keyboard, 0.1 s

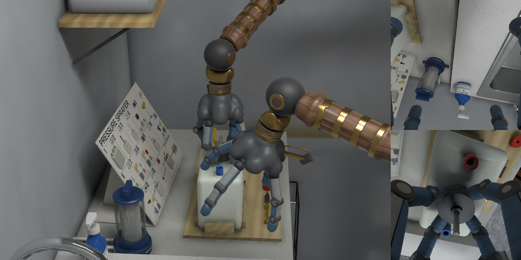R 46 870 1575, 0 100 0, 83 0 -55, 51, tips 0 -35 178, 37 0 178, 0 36 178, -34 0 178. L 76 817 1272, -33 93 15, 66 34 -67, 195, tips 0 110 179, 110 0 179, 0 -110 179, -110 0 179. Base. Camera 1084, -1 45 89, 100 3 0

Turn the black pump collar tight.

R> e10 x15
